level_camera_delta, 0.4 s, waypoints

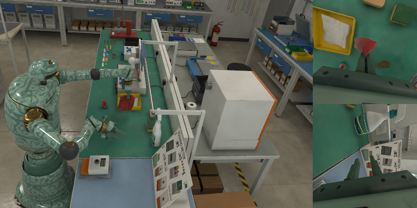R -105 1138 1215, 86 50 10, 50 -87 4, 30. L -105 1122 1630, 5 100 2, 11 1 -99, 4. Base. Camera 2107, 6 58 81, 100 -9 0

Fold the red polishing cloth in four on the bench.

R500500500 L500495504500500500501 B500500500
